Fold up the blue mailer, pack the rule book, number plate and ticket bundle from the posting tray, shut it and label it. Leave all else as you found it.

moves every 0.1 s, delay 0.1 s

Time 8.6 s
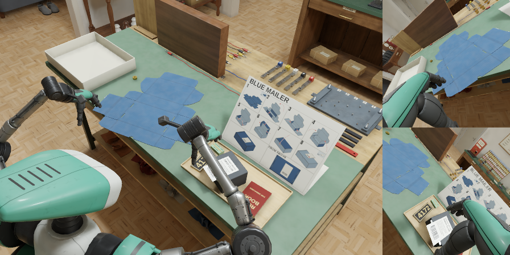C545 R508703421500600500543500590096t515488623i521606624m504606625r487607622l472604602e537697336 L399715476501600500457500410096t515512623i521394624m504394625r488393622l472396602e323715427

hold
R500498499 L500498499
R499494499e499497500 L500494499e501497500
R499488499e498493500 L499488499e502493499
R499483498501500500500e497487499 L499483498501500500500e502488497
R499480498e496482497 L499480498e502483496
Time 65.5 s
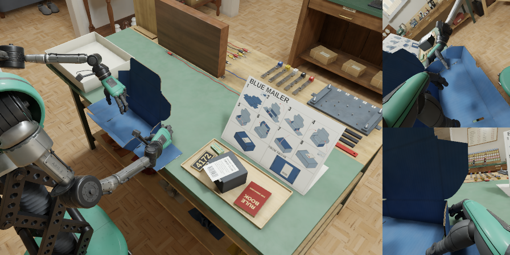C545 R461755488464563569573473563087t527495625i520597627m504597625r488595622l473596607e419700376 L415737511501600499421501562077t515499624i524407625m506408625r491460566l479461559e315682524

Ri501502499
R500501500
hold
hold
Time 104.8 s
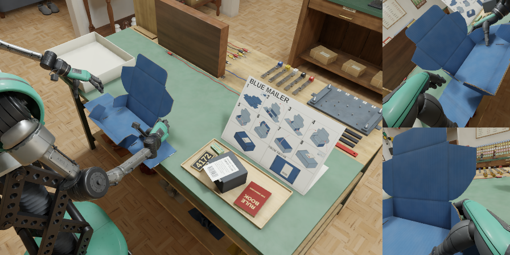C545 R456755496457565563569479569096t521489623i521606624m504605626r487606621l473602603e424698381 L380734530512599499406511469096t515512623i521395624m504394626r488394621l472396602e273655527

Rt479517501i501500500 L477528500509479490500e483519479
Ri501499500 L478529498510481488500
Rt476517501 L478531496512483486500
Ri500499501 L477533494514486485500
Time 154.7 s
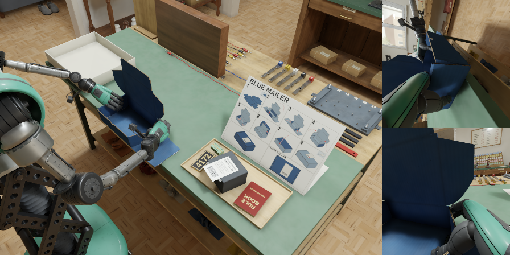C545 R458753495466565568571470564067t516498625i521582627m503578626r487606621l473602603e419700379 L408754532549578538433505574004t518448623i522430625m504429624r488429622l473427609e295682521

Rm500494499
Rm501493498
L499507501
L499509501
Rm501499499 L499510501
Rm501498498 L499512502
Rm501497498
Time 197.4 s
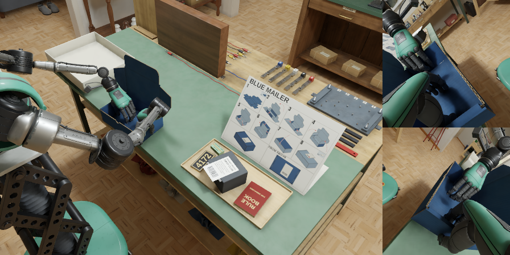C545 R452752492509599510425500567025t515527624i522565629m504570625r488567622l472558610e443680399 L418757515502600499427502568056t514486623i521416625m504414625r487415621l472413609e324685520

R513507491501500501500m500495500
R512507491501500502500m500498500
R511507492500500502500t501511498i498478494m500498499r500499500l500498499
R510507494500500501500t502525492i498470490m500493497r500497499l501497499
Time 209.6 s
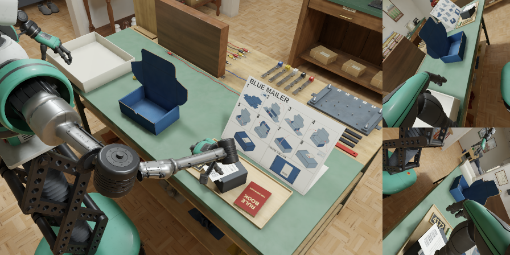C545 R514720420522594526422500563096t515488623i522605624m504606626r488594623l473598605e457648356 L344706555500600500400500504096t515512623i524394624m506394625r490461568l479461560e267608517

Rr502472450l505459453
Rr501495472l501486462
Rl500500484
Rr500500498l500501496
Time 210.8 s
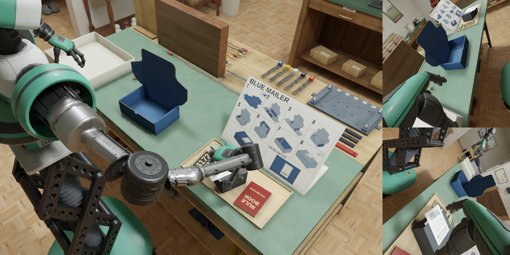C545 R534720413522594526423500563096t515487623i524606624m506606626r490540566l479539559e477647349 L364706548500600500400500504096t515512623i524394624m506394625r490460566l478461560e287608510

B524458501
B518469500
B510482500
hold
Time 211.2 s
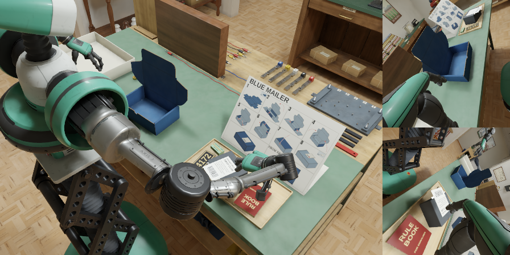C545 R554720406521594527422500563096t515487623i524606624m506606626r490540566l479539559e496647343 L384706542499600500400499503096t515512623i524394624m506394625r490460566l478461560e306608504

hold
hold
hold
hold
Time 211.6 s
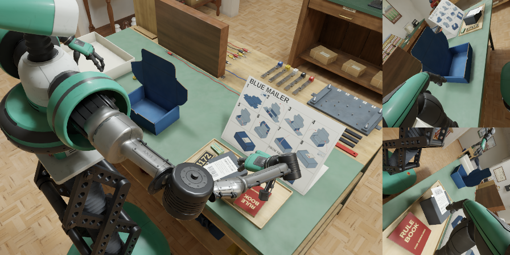C545 R554719406522594526422500563096t515487623i524606624m506606626r490540566l479539559e498647342 L384706541500600500400500503096t515512623i524394624m506394625r490460566l478461560e308608503

hold
hold
hold
hold
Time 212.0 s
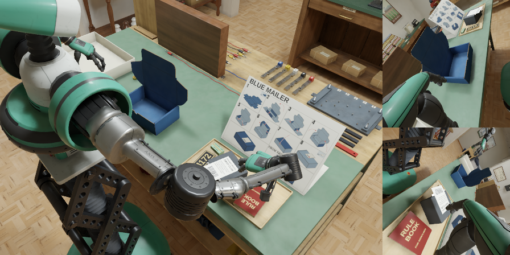C545 R555720406521594526422500563096t515487623i524606624m506606626r490540566l479539559e498647342 L385706541500600500400500503096t515512623i524394624m506394625r490460566l478461560e308608503

R499511500
R499524500 L499500500
R499531500
R500528500 L499500501
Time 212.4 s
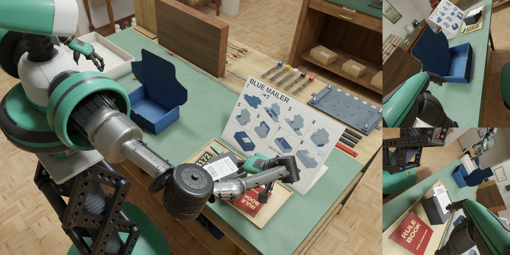C545 R554724406522594527422500563096t515487623i524606624m506606626r490540566l479539559e498650343 L384706541500600500400500503096t515512623i524394624m506394625r490460566l478461560e308608503

R499517500
R499506500
hold
hold
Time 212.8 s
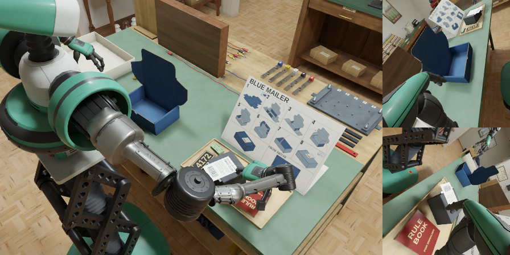C545 R554732406521594526422500563096t515487623i524606624m506606626r490540566l479539559e498654345 L384707542500600500400500503096t515512623i524394624m506394625r490460566l478461560e308608503

hold
hold
hold
R501499500 L501500500
hold
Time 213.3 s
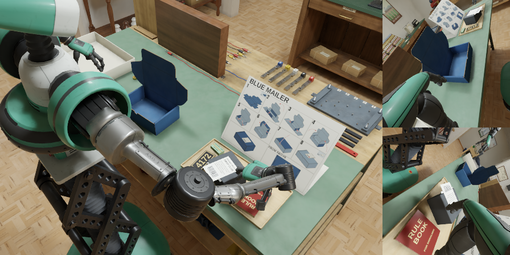C545 R554732406522594526422500563096t515487623i524606624m506606626r490540566l479539559e498654345 L384707542500600500400500503096t515512623i524394624m506394625r490460566l478461560e308608503

hold
hold
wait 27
R502518500
R503537500500499500500
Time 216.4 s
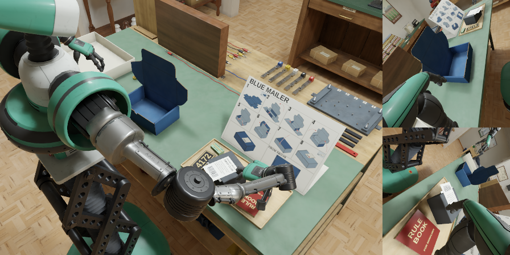C545 R555732406522594526422500563096t515487623i524606624m506606626r490540566l479539559e498654345 L384707542500600500400500503096t515512623i524394624m506394625r490460566l478461560e308608503

R503543501
R503537500
R501530500
R499524500
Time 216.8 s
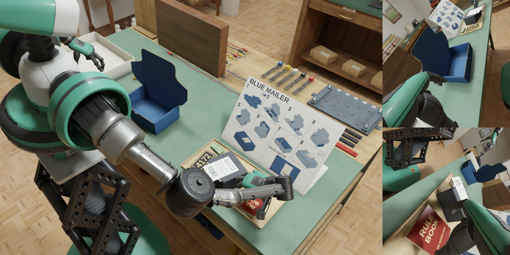C545 R556747406521594527422500562096t515487623i524606624m506606626r490540566l479539559e499665353 L384707542500600500400500503096t515512623i524394624m506394625r490460566l478461560e308608503

R499514500
R500505500
hold
hold
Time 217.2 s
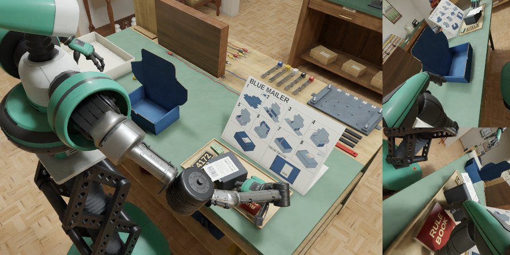C545 R556754406521594527422500563096t515487623i524606624m506606626r490540566l479539559e499669356 L384707542500600500400500503096t515512623i524394624m506394625r490460566l478461560e308608503

hold
R500501500
hold
R500502501
R501502501
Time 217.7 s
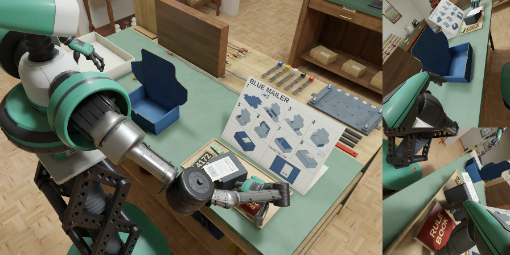C545 R556754406521594527422500563096t515487623i524606624m506606626r490540566l479539559e499669357 L384707542500600500400500503096t515512623i524394624m506394625r490460566l478461560e308608503

hold
hold
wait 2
R500501500
hold
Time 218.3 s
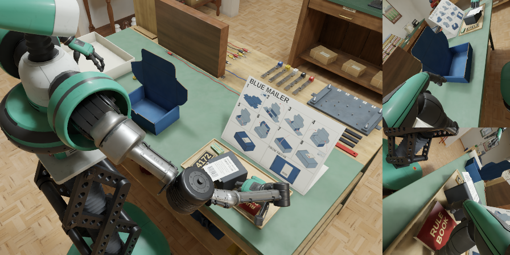C545 R556755407521594526422500563096t515487623i524606624m506606626r490540566l479539559e499670357 L384707542500600500400500503096t515512623i524394624m506394625r490460566l478461560e308608503

R500502501
hold
hold
R501500500
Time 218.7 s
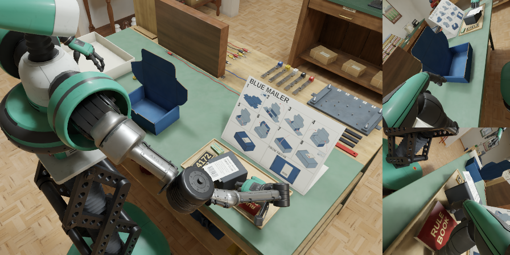C545 R556755407521594526422500563096t515487623i524606624m506606626r490540566l479539559e499670358 L384707542500600500400500503096t515512623i524394624m506394625r490460566l478461560e308608503

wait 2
R500500500
R500501500
hold
R500502501
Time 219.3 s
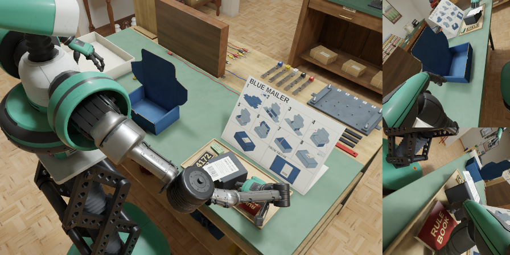C545 R556756407521594527422500563096t515487623i524606624m506606626r490540566l479539559e499670358 L384707542500600500400500503096t515512623i524394624m506394625r490460566l478461560e308608503

hold
Ri500499500
hold
hold
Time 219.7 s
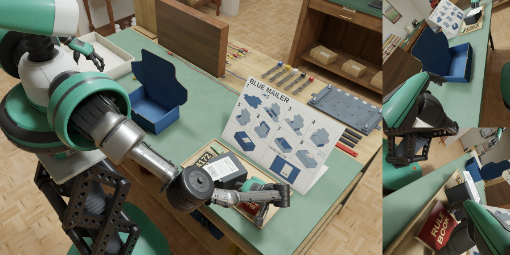C545 R556756407521594527422500563096t515487623i523606624m506606626r490540566l479539559e499671359 L384707542500600500400500503096t515512623i524394624m506394625r490460566l478461560e308608503

R501502500
Ri500498501
hold
hold
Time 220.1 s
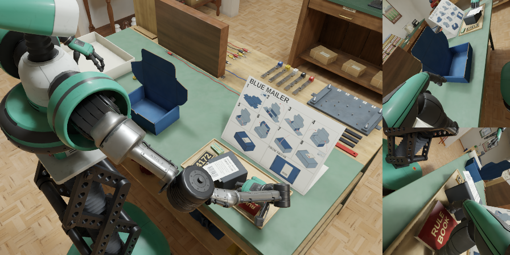C545 R556756407521594527422499563096t515487623i523607624m506606626r490540566l479539559e499671359 L384707542500600500400500503096t515512623i524394624m506394625r490460566l478461560e308608503

hold
Ri501497500
R501502501
Ri501497501
Ri500494502
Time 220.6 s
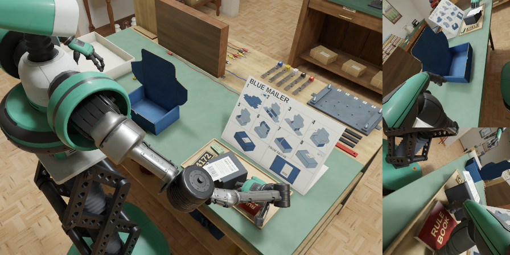C545 R556756407521594527422499562096t515487623i524607623m506606626r490540566l479539559e499671359 L384707542500600500400500503096t515512623i524394624m506394625r490460566l478461560e308608503

Rt500502501i499491504m500498500
Rt500507502i499489503m500493500
Rt500511502i500489502m500488500
Rt500512501i500487501m500489500
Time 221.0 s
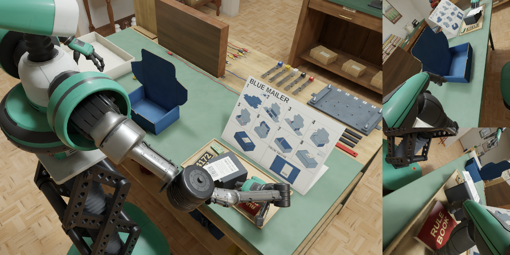C545 R556756407520594527422499562096t515490624i524605625m506604626r490540566l479539559e499671360 L384707542500600500400500503096t515512623i524394624m506394625r490460566l478461560e308608503

Rt500503501i500496501m500501500
Rt501507502i500494502m500499500r500500498l500500499
Rt501512502i500492502m500495500r500500497l500500497
Rt501513501m500492500r500500497l501500497
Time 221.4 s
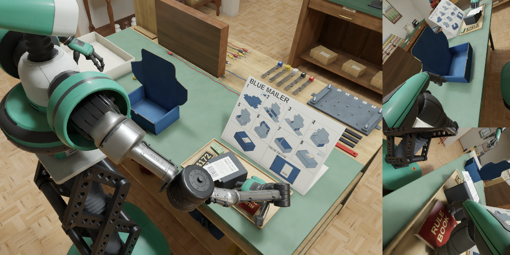C545 R556755407520594527422499563090t515496625i523602625m506600625r490540566l479539559e499671360 L384707542500600500400500503096t515512623i524394624m506394625r490460566l478461560e308608503

Ri500491502r500500497
Rt501512501i500490502m500492500r500500497l501501497
Rm500491500r500500497
Rt501512501r500500497l500500498
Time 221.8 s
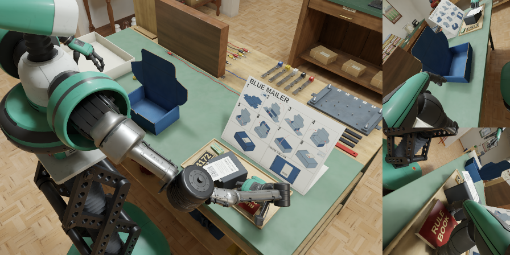C545 R556755407521594527422499563087t514498625i523601625m506599625r490540562l479539556e499671359 L384707542500600500400500503096t515512623i524394624m506394625r490460566l478461560e308608503

Rr500501497l500500498
hold
hold
R500495499r500501498l500501499
R500485499
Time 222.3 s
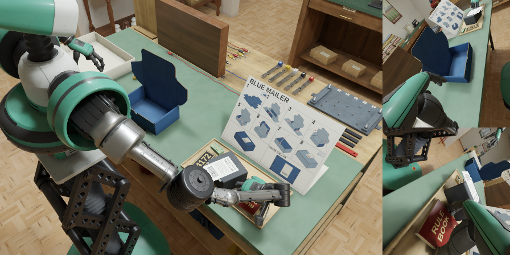C545 R556755407521594527422499562086t515498625i523600625m506599625r490541558l479540553e499671359 L384707542500600500400500503096t515512623i524394624m506394625r490460566l478461560e308608503

R501472499
R500464500t500514501i500493501r499501499l500501499
R499454500500500499500
R498449501
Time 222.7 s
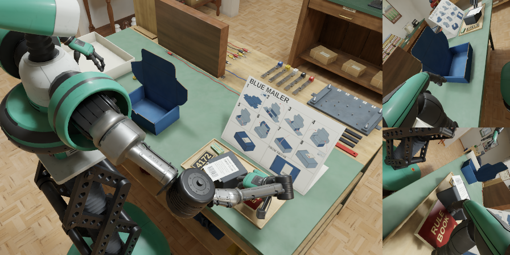C545 R556743407522594526422500563086t515497625i523598626m506598625r490542556l478541551e499665352 L384707542500600500400500503096t515512623i524394624m506394625r490460566l478461560e308608503

R494452506
R486461514
R475475525500500500500
R465486533
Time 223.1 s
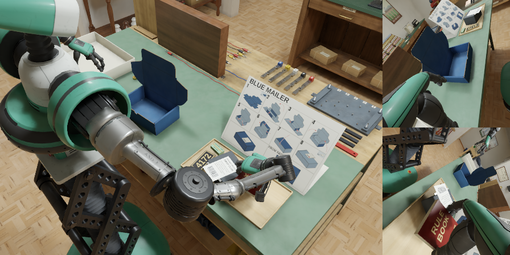C545 R552725411523594526422501563085t515497625i523598625m506598625r490542556l478542551e498653344 L384707542500600500400500503096t515512623i524394624m506394625r490460566l478461560e308608503

R458494540
R456496543
R454498544e502502503
R455499544e503507506
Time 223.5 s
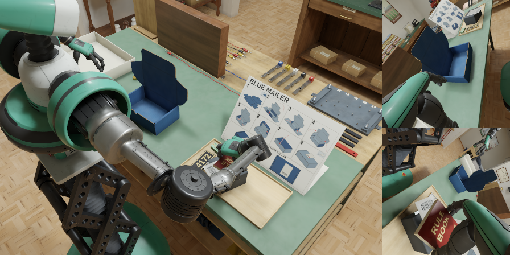C545 R535723428523594526422502563085t515497625i523598625m506598625r490542556l478542551e497649341 L384707542500600500400500503096t515512623i524394624m506394625r490460566l478461560e308608503

R456499544
R455500544t499514501i501494501r500501499
R455500545500501500500
R456501545
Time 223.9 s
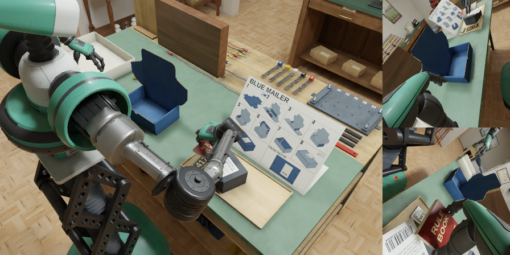C545 R517723446522594526422501563085t515497625i524598625m506598625r490543556l478542551e498654345 L384707542500600500400500503096t515512623i524394624m506394625r490460566l478461560e308608503

R457501546
R457502546501501500500
R456502546
R456503545500502500500
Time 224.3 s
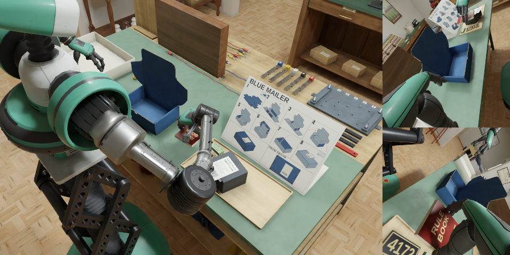C545 R499725465523594525423501564085t514497624i524598625m507598625r490543556l478542551e500667356 L384707542500600500400500503096t515512623i524394624m506394625r490460566l478461560e308608503

R456503545
R456503545501501499500
R456504545501501499500t501515502i499495501
R457505545
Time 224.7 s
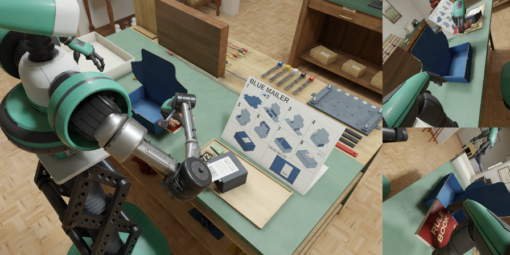C545 R481726483523594525424501565085t514497624i524598625m507598625r490543556l478542551e498679373 L384707542500600500400500503096t515512623i524394624m506394625r490460566l478461560e308608503

R457505545
R457505545
R456506545
R457506545501501500500
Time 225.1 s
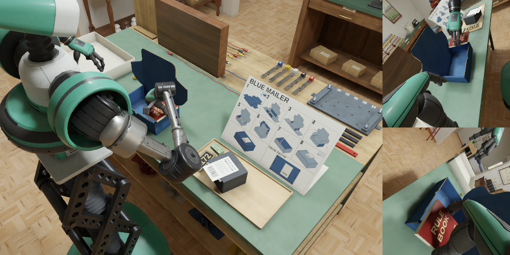C545 R463729502523594525425501566086t515497625i523599625m506598625r490543556l478542551e492688393 L384707542500600500400500503096t515512623i524394624m506394625r490460566l478461560e308608503

R457506544
R460505541
R474504526
R490502510
